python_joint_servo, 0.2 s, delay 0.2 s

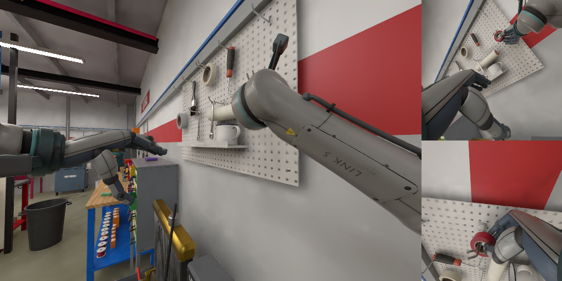R joints 145 25 91 69 5 92 -31, 555 -165 1022, 82 16 54, 31 -93 -20, 16, tips 16 34 121, 21 65 122, 4 64 123, -12 60 120, -28 62 108. L joints 123 59 122 102 -63 -74 49, 452 114 803, 55 -49 -68, -59 36 -72, 93, tips 15 10 122, 21 -103 119, 4 -105 123, -13 -106 119, -28 -102 98. Torso joints 833. Head -2 -1. Camera 139 -3 860, 100 -4 2, -4 -100 0
right.servo_j([2.539, 0.440, 1.582, 1.206, 0.084, 1.602, -0.544])
right.gripper.move(0.016)
right.move_thumb(0.016, 0.034, 0.121)
right.move_index(0.021, 0.065, 0.122)
right.move_middle(0.004, 0.064, 0.123)
right.move_ring(-0.012, 0.060, 0.120)
right.move_little(-0.028, 0.062, 0.108)
left.servo_j([2.145, 1.025, 2.129, 1.788, -1.094, -1.288, 0.864])
left.gripper.move(0.093)
left.move_thumb(0.015, 0.010, 0.122)
left.move_index(0.021, -0.103, 0.119)
left.move_middle(0.004, -0.105, 0.123)
left.move_ring(-0.013, -0.106, 0.119)
left.move_little(-0.028, -0.102, 0.098)
torso.move(0.833)
head.move(-0.039, -0.022)

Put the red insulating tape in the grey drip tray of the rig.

right.servo_j([2.549, 0.408, 1.586, 1.161, 0.095, 1.597, -0.559])
right.gripper.move(0.001)
right.move_thumb(0.016, 0.046, 0.117)
right.move_index(0.021, 0.060, 0.122)
right.move_middle(0.004, 0.056, 0.121)
left.servo_j([2.145, 1.026, 2.130, 1.788, -1.092, -1.288, 0.863])
